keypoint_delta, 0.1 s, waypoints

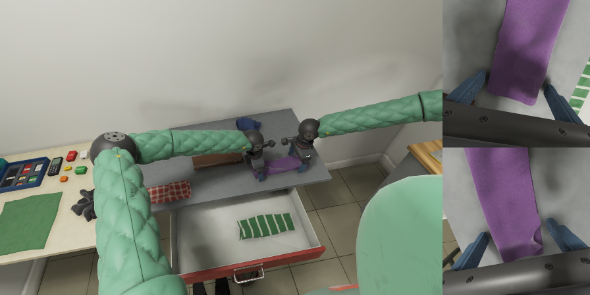R 286 870 645, -10 99 -2, -20 0 98, 99. L 104 870 610, 14 99 3, 19 0 -98, 100. Base. Camera 1645, -6 75 65, 100 7 0

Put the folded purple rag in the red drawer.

R499501501499499501503502493 L500501501498500503502500494 B500500500
